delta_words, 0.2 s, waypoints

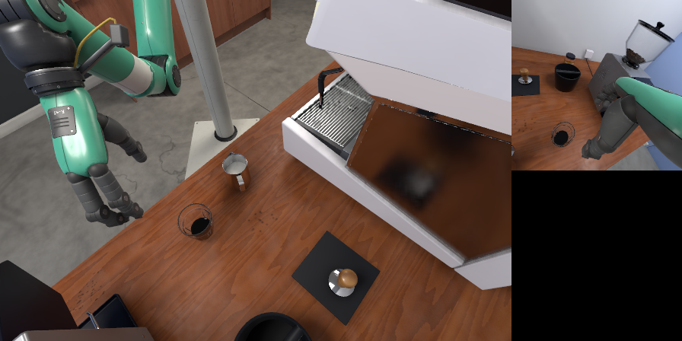R -244 359 211, 10 99 -1, 11 -2 -99, 99, tips 22 -2 153, 34 115 155, 9 119 154. Camera 630, -6 85 53, 100 7 0

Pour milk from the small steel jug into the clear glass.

R right 31 down 34 away 9 tipaway 2 ccw 8 tipright 9 close 21t500512500i500489500m500488500
